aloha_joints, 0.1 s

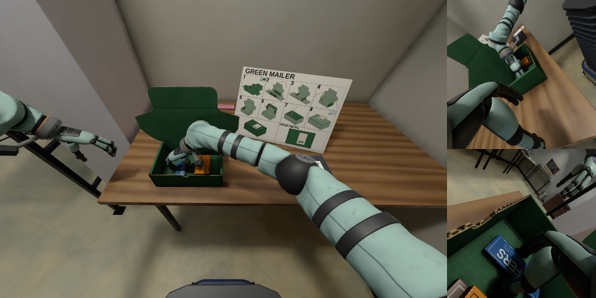R joints 87 8 -64 55 103 -63 -19, 547 169 796, 7 0 -100, 1 100 0, 51, tips 13 8 105, 17 71 106, 3 71 105. L joints 52 89 -36 85 151 -88 -41, 510 404 910, 0 0 -100, -30 95 0, 69, tips 13 2 104, 17 -80 105, 3 -80 105. Torso joints 166. Base. Head 0 34. Camera 201 2 1279, 68 0 -74, 0 -100 0
[0.913, 1.547, -0.634, 1.481, 2.638, -1.537, -0.716, 0.86, 0.013, 0.002, 0.104, 0.017, -0.080, 0.105, 0.003, -0.080, 0.105, 1.522, 0.147, -1.123, 0.952, 1.800, -1.103, -0.325, 0.63, 0.013, 0.008, 0.105, 0.017, 0.071, 0.106, 0.003, 0.071, 0.105, 0.166, 0.000, 0.000, 0.000, -0.002, 0.595]

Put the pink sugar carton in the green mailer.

[0.913, 1.547, -0.634, 1.481, 2.638, -1.537, -0.716, 0.86, 0.013, 0.001, 0.104, 0.017, -0.080, 0.105, 0.003, -0.080, 0.105, 1.527, 0.149, -1.120, 0.954, 1.804, -1.109, -0.320, 0.62, 0.013, 0.007, 0.105, 0.018, 0.071, 0.106, 0.003, 0.071, 0.105, 0.166, 0.000, 0.000, 0.000, -0.001, 0.595]
